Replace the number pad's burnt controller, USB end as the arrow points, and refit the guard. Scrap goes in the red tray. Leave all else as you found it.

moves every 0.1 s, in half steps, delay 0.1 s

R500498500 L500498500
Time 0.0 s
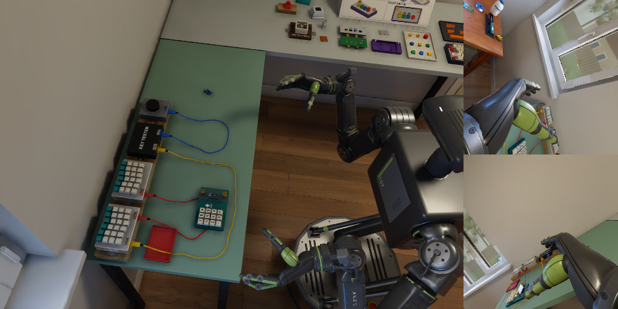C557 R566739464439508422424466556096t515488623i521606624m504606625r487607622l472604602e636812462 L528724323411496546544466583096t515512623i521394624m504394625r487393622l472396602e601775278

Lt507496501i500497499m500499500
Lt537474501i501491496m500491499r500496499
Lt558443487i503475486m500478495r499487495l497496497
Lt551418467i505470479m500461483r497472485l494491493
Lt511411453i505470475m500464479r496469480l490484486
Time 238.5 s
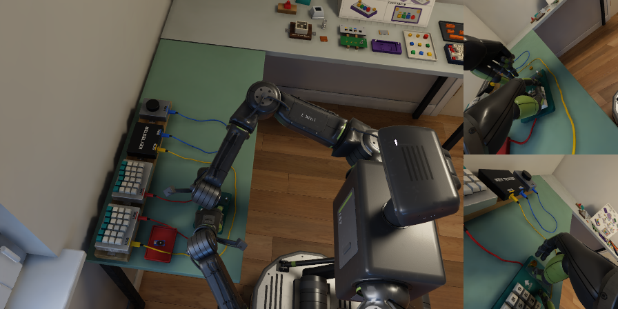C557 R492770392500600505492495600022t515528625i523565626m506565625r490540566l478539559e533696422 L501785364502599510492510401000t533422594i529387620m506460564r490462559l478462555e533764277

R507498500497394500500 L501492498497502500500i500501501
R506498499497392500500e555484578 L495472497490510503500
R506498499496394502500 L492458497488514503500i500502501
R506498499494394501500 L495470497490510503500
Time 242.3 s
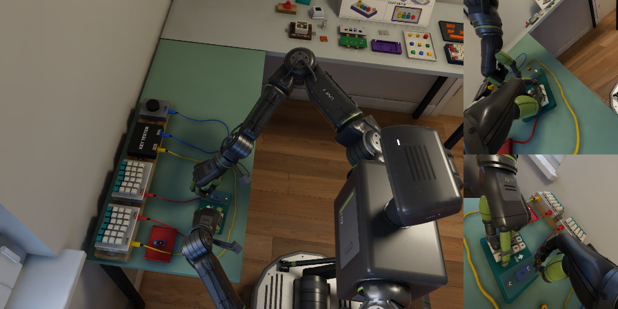C557 R493774393496600498405495471008t515537623i523559625m506561625r490540562l479540556e562700458 L500785364501600510484510402000t533422594i529389621m506460564r490462559l478462555e532762277

R500500500506606499500t502511496i499494498m500492496l500500498
R499502502506614499500t503512496m500491496r500501497l500501498 Li497519505
R499502502504618498500m500489495l500501498e418508415
R499500502503618500500t503510497m500491497r500501498l500501498e426504408
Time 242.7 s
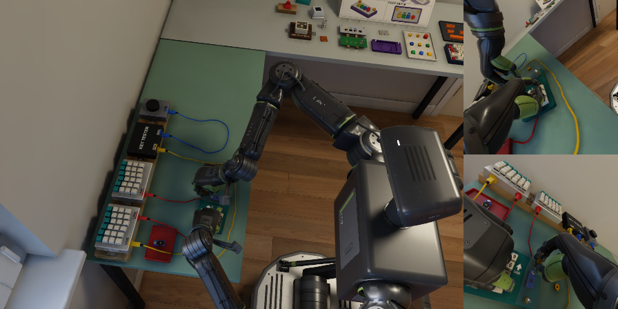C557 R492774392496600502410496542006t514538623i524557624m506561625r490540559l479540553e548705447 L500785364501600510484510402000t533422594i529389621m506460564r490462559l478462555e532762278

R498500503506618499500t505512496m499490496r500501498e438510409 Li497520505
R500500503506610499500t507511497m499491497l500501499e450494412
R503500502504568498500t508513495m499489495r500501499e470486442
R507500505501526498500t505512496i499499500r500502499 Li497521506
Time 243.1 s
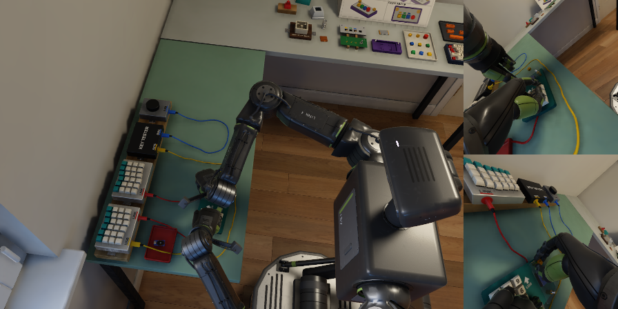C557 R492774391498600505473495596006t513538623i523555624m506562626r490542556l478541551e535705428 L499785364502599510484510402000t533422594i529388621m506460564r490462559l478462555e532762278

Rt505512496i499497500m500487495
Ri498495498m500488495
Rt503510497i498494498m500493497 Li497522505
Rt500504499i499498499m499498499
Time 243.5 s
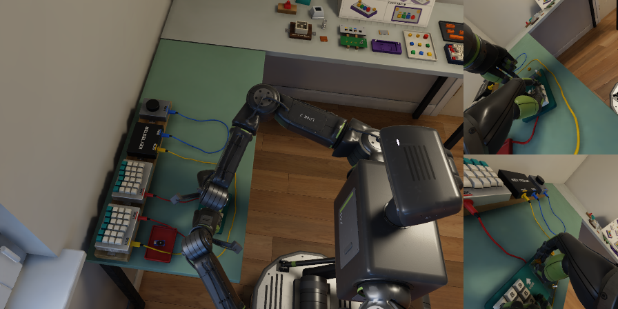C557 R492774392499600505484495599006t516538623i524558625m507559625r490543556l478542551e534704425 L500785364501600510484510402000t533422594i529389621m506460564r490462559l478462555e532762278

Rt499500500i500501500m499502500r500499500
Rt499497500i500503500m500504500
Rt500495500i500505500m500506500
Rt500493500i500506500r500500503l501498502
Rt500491501i500506500m500502500r500499503l500499503 Li497522505
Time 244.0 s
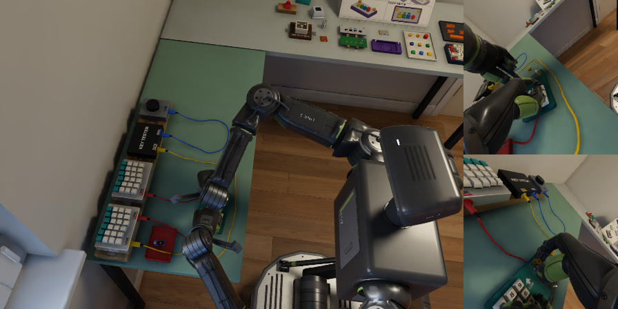C557 R492774392499600505484495599012t515535623i524562625m506563625r490542556l478542551e534704426 L500785364501599510484510402000t533422594i529390621m506460564r490462559l478462555e532762278

Rt499491501i500503500r500498507l501498506
Rt499491501r500500505l500499504
Rt500492501i500499500r500499503
Rt500493502r500500502l500500502
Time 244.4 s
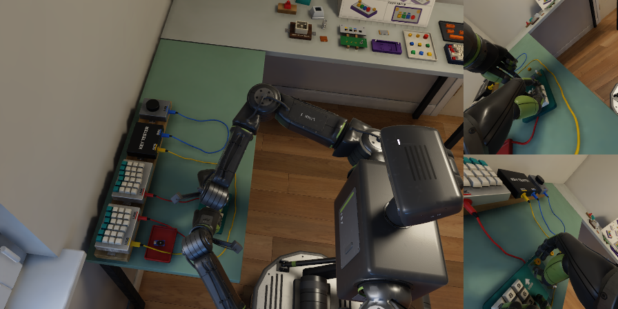C557 R493774392500600505484495599022t515529623i524567625m506566625r490541562l479540556e534704426 L500785364501599510484510402000t533422594i529390621m506460564r490462559l478462555e532762278

Rr500500502
Rr500500502
R500498500500498500500t500499500m500501500r500500502l500500502
R499480504500490500500t500502500
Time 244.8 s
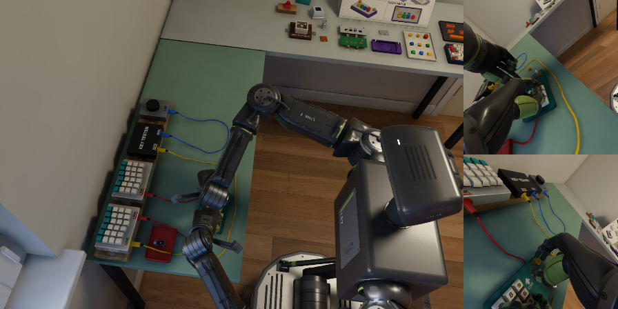C557 R493774392500600505484495599028t515523625i524566625m506566625r490541565l478540558e534704426 L500785364501599510484510402000t533422594i529390621m506460564r490462559l478462555e532762278

R503464510500480500500t500503500l501500501 Li496522505
R510470517499460502500t500503500
R514488522499438502500e538472557
R516498526497428500500t500502499e550476568
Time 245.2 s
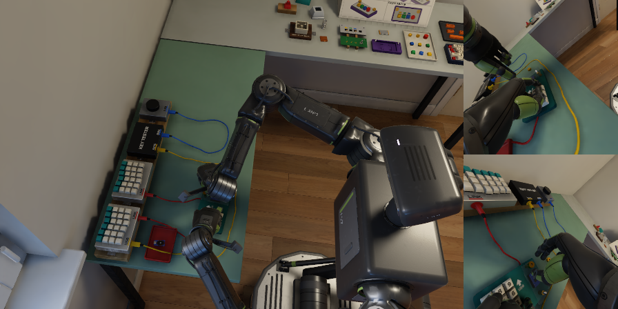C557 R494769394498600505462495592025t515526625i524566625m506566625r490541566l479540559e537700431 L500785364502599510484510402000t533422594i529390621m506460564r490462559l478462555e532762278

R516498526497426500500e560486575
R516498526497426500500e569496579
R516498526497428500500e575498574 Li497522505
R515498528499428502500e585502573
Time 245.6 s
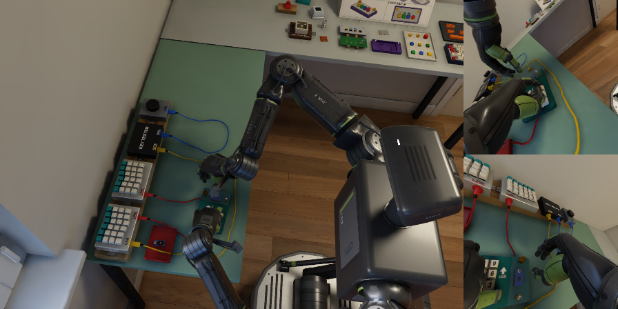C557 R497769400496600503419495558024t515528624i524566625m506566625r490541566l479540559e549697447 L500785364501600510484510402000t533422594i528390621m506460564r490462559l478462555e532762278

R513498527499426502500e590506567
R514498525497426500500e593516562
R514498525497428500500e590530552 L500524493
R513498524497430500500 L499496494
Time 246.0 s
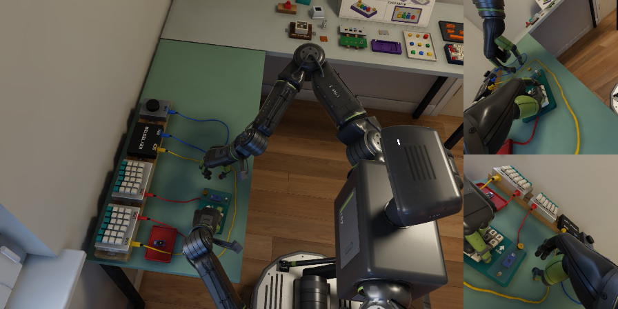C557 R500769406496600501400496507024t515528624i524566625m506566625r490541566l479540559e568698461 L500785364501600510484510402000t533422594i528390621m506460564r490462559l478462555e532762278

R511498523496432502500 L500464497485502504500
R509498519498438503500 L500460497
R507498515500444503500 Li499510501
R507502510500450503500 L497492498i500505501
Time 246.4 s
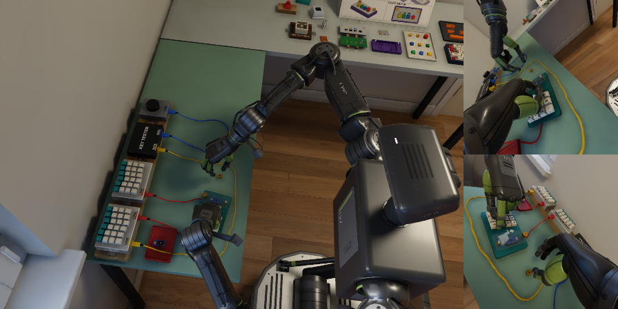C557 R502770411496600498409496460024t515528624i524566625m506566625r490541566l479540559e583702468 L499780364500600504483504401000t533422594i526409626m506460564r490462559l478462555e529759279

R508510513500462503500 L470496503i500503500
R510522514499476502500 L444500509i501498500
R507534507500488500500e499522502 L433508511500500500500i500496499
R504536501e493522500 L440516511i501493499
